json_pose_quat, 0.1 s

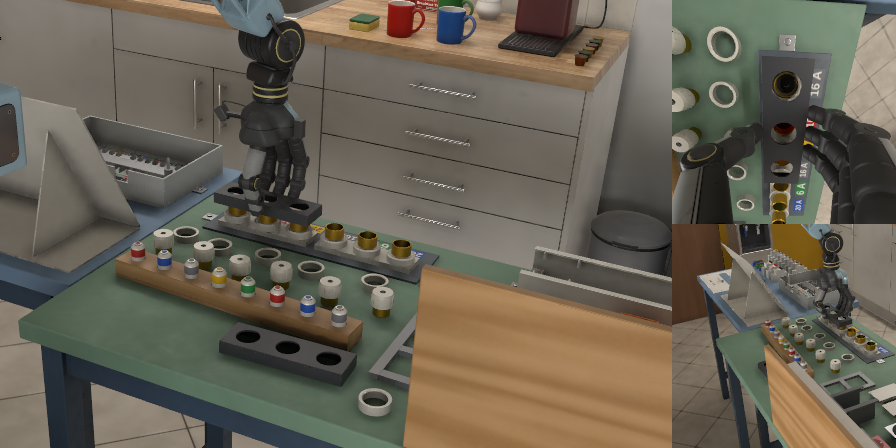R 854 64 74, 1 0 -100, 99 10 1, 52, tips 0 -39 176, 30 37 178, 0 37 178, -30 37 178. Camera -410 -792 742, 79 45 -43, 51 -86 5
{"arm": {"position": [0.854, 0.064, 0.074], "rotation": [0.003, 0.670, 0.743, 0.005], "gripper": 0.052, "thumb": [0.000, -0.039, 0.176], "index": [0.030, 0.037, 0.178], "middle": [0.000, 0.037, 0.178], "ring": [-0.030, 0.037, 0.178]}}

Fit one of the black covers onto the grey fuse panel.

{"arm": {"position": [0.855, 0.064, 0.069], "rotation": [0.004, 0.670, 0.743, 0.006], "gripper": 0.038, "thumb": [0.000, -0.029, 0.174], "index": [0.030, 0.032, 0.177], "middle": [0.000, 0.032, 0.177], "ring": [-0.030, 0.032, 0.177]}}
